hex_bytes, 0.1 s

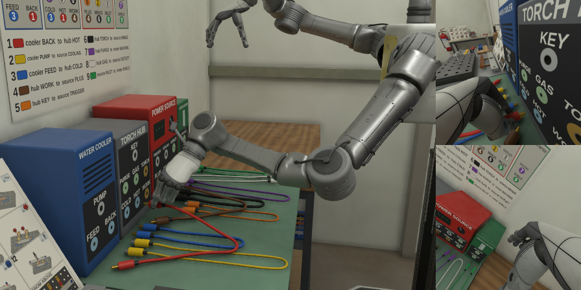R 33 55 1472, 0 100 0, -97 0 22, 104, tips 9 -10 133, 25 112 135, 7 113 135, -11 113 131. L -156 435 1017, -45 88 12, 23 -2 97, 2, tips 17 -38 134, 17 -64 135, 7 -48 68, -11 -46 60. Base. Camera 507, 0 27 96, 100 0 0

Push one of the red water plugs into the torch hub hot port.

7FE80680380080080000080080080080080080080080080080080080080B80F80D800800800FFF7F384082D7F07C582D8008008008007F27F4800800800
